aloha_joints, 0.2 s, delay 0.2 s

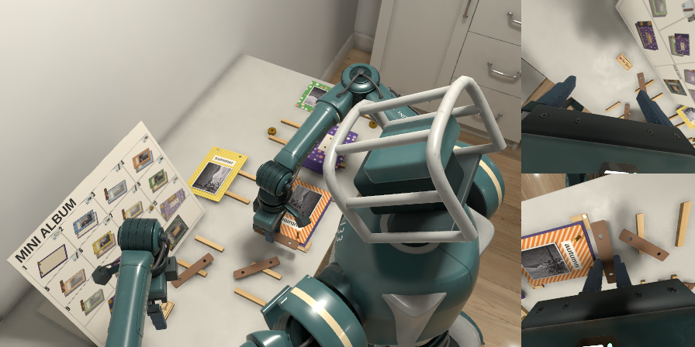R joints 95 14 -102 112 -89 78 80, 336 11 59, 0 0 -100, -29 96 0, 21. L joints 114 80 -97 126 -76 102 -80, 331 330 185, -1 0 -100, 80 -60 -1, 110. Torso joints 329. Base. Camera -154 524 1149, 46 -44 -77, -70 -71 0
[1.986, 1.392, -1.690, 2.195, -1.335, 1.773, -1.393, 1.00, 1.659, 0.240, -1.774, 1.951, -1.554, 1.368, 1.402, 0.19, 0.329, 0.000, 0.000, 0.000]

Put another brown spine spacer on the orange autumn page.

[1.986, 1.393, -1.690, 2.194, -1.335, 1.773, -1.394, 1.00, 1.647, 0.371, -1.801, 2.010, -1.589, 1.344, 1.335, 0.00, 0.329, 0.000, 0.000, 0.000]
